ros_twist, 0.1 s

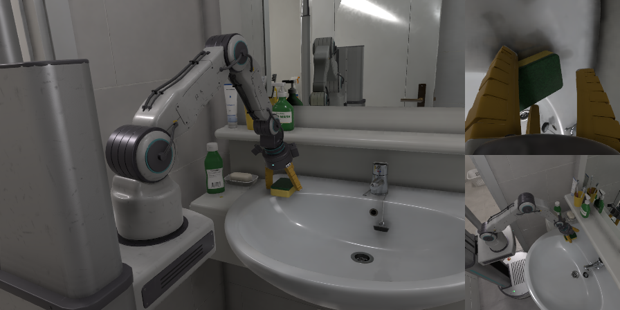R 622 -80 889, 45 -6 -89, 90 3 44, 88. Camera -438 -497 1308, 83 49 -27, 49 -87 -6

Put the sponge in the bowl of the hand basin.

twist: {linear: {x: 0.003, y: -0.004, z: -0.004}, angular: {x: 0.00, y: 0.00, z: 0.00}}
gripper: {position: 0.088}
